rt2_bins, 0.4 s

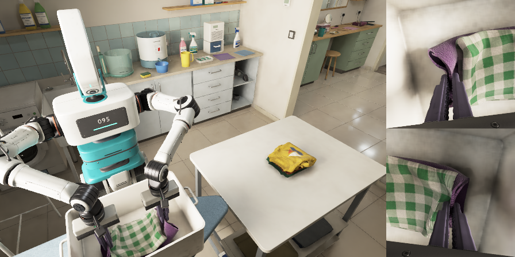R 520 -138 165, 0 1 -100, -5 -100 -1, 6. L 529 78 164, 0 0 -100, -4 -100 0, 7. Base. Camera 1043 -75 952, -71 41 -57, 51 86 -3

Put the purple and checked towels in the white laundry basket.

0 133 126 115 127 128 128 243 132 129 116 128 128 128 244 128 128 128
